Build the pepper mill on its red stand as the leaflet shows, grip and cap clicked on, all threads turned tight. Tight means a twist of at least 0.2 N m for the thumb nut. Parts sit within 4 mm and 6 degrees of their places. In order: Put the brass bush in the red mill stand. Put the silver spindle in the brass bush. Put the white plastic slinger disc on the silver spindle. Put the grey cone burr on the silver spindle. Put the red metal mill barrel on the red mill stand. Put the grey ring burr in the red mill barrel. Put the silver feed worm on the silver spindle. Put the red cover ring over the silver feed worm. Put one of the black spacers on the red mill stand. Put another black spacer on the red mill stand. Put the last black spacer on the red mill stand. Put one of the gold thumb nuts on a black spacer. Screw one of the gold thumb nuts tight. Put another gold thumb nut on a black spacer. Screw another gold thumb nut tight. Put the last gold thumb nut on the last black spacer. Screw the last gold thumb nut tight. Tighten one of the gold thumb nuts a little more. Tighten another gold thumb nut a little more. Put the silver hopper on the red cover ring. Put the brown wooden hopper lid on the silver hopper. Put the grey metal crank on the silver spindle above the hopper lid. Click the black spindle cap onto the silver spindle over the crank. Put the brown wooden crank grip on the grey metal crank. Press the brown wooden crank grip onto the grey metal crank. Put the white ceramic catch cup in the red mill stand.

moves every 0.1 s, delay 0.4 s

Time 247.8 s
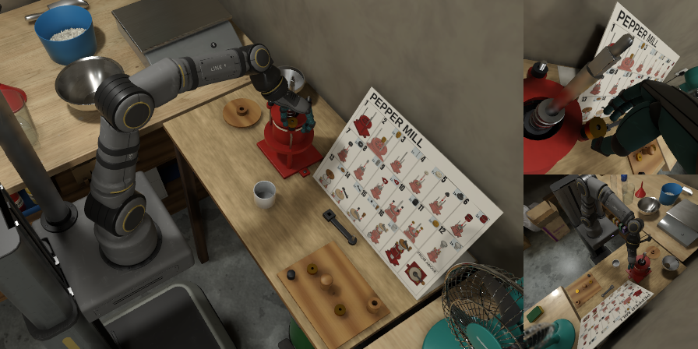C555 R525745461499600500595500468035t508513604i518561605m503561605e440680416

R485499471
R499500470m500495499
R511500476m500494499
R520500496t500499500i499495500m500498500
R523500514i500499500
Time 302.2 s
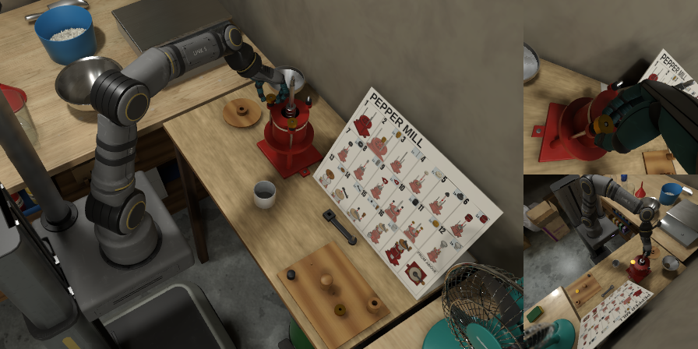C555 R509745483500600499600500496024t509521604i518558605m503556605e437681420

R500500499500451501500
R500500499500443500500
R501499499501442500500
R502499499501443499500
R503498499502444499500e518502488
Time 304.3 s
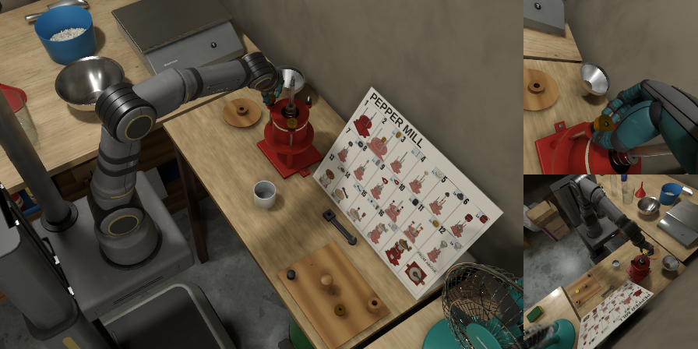C555 R509745483500600500544500590021t513522605i518556606m503555606e442679409

Rt501513496i500489497m500494498
R501500500500505501500t501513496
R501500500499521501500t501514496i499489497
R501500499499538501500m501495498
R500500499499550500500t501515496i499489497
R501500500500554499500t503516495i499487496m501495498e486500512
R502499500501548498500t506517494i499486495m500493497
R502499500501533498500
Rt510517495i498488496
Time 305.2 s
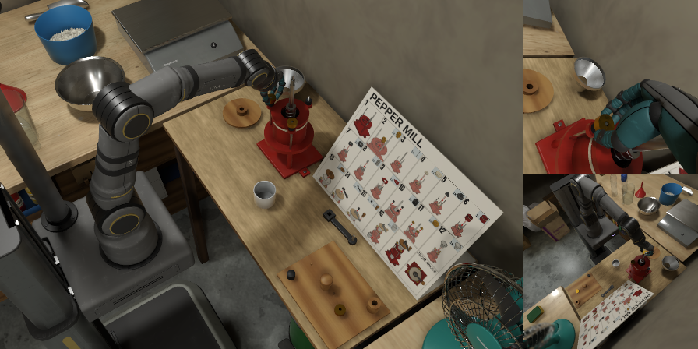C555 R509746483499600499560501580018t511524604i518555606m503553605e440678409

R502498499500507499500
Rt512518494
hold
R501499499
R501499499500503500500
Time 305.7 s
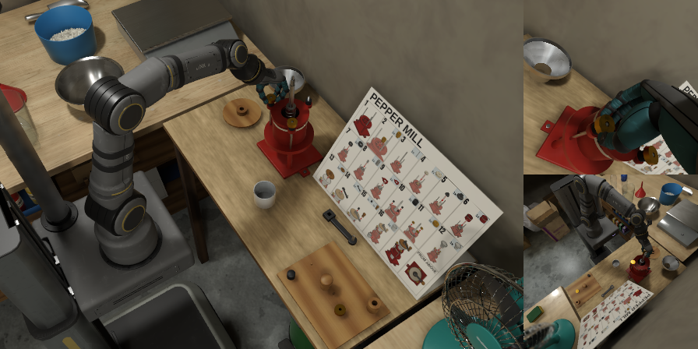C555 R509746483499600500594500535016t507524603i519553605m503554605e437679413

R501500499500519500500t512519494m500495498
R501500500500538500500
R501499500500538500500
hold
Rt513519494
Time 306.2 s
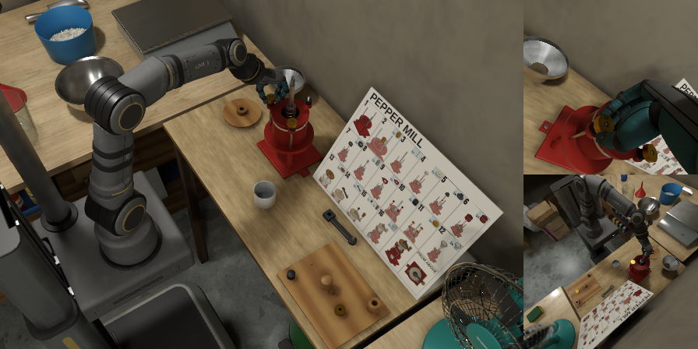C555 R509746483500600500594500533016t508524604i518553605m503553605e436679413

hold
hold
hold
Rt508511497i499493498m500497499
Rt501501500i500499500m500499500
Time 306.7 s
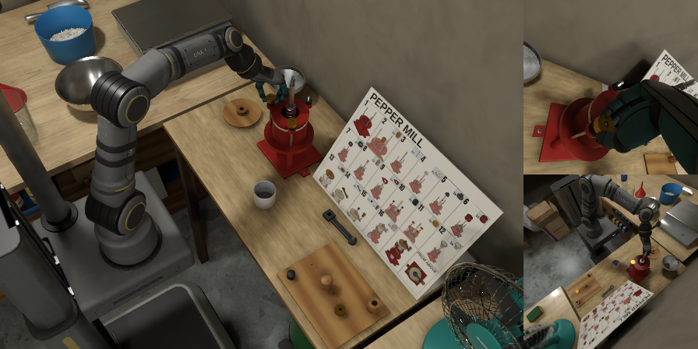C555 R509745483500600500600500498017t509524604i518553605m503553605e438681419

Rt500499500i500501500m500501500
Rt501499500i500502500m500502500
Rt501498500i500502500m500503500
Rt501498500i500503500m500503500
Rt503495500i500506500m500505500
Rt504496500m500505500
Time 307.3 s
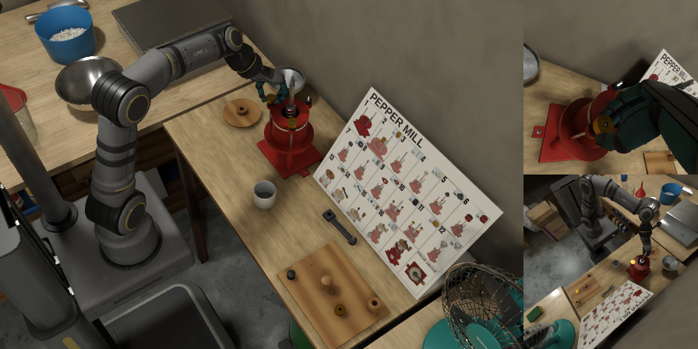C555 R509745483500600500600500496020t507522604i519555606m503554605e438681419

Rt503498500i499503500m501504500
Rt502500500
R500500499500491500500
R500500499500471500500
R500500499500453501500
R500500499500444501500
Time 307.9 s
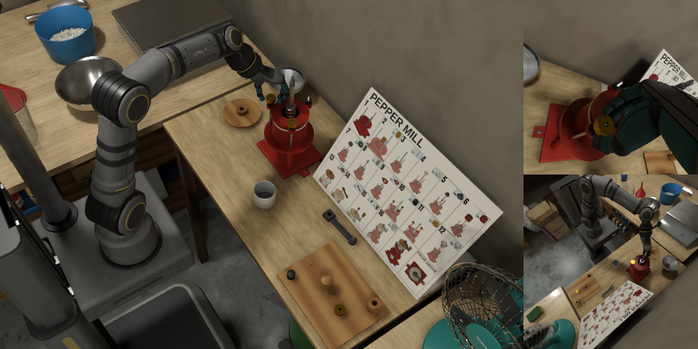C555 R509745483500600500600500496031t511517604i518561606m503560605e438681419

R501499499500442500500
R502499499501443499500
R503498499502443499500
R502498500503454499500
R502497501503471499500
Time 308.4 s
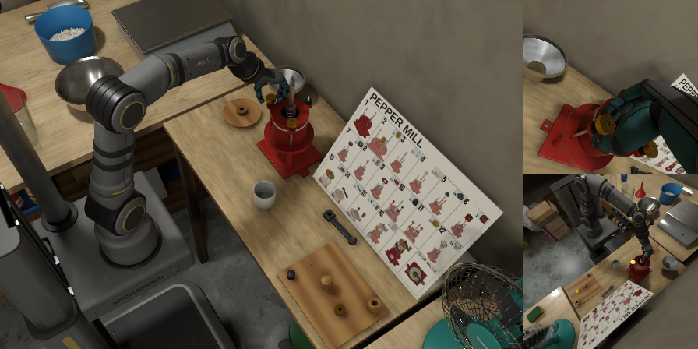C555 R509746483498600499593502537031t512517604i518561606m504561605e437679413

hold
R501499500
hold
hold
hold
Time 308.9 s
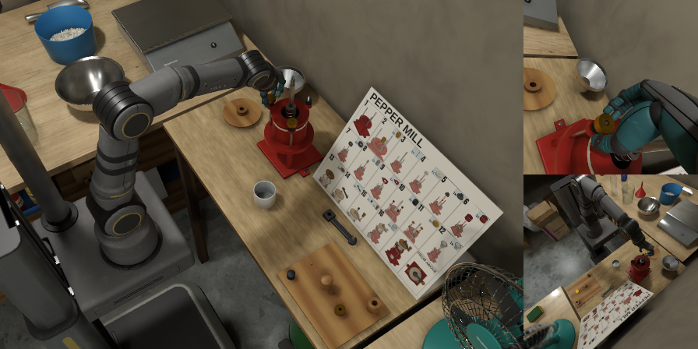C555 R509745483500600499548501588031t512517604i518561606m504561605e441679410

Rt501503500i500496499m500497500
R500500500t501505500i500494499m500495500
Ri500495500
Rt500504500i500497500m500495500
R500500499i500496500m500496500
Rt500498500i500501500m500495500
